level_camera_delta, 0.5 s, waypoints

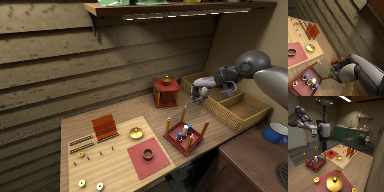R 196 312 374, -1 100 1, -63 -2 77, 1, tips 13 32 105, 17 46 106, 4 44 105, -10 41 102. Base. Camera 594, 0 61 79, 100 0 0

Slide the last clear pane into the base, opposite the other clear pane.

R547515482500487499499t500505499i500497499m500500500r499500500 B500500500
